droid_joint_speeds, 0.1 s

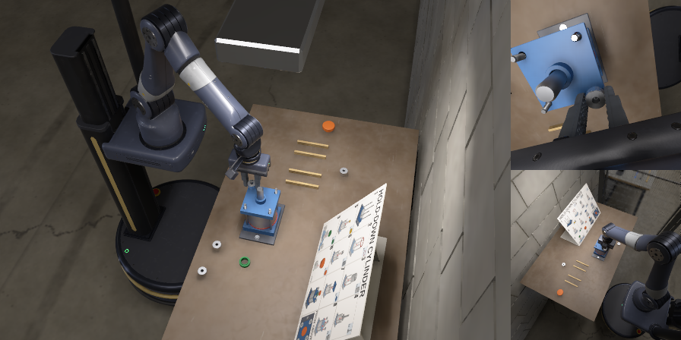R joints 27 30 92 0 58 -117, 442 -192 145, 1 0 -100, -100 0 -1, 25. Torso joints 532. Base. Camera 755 -1036 1345, -21 58 -78, 96 27 -5

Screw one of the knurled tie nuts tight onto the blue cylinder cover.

[-0.01, -0.02, 0.02, -0.02, -0.03, 2.07, 0.91, 0.000, 0.000, 0.000, 0.00]
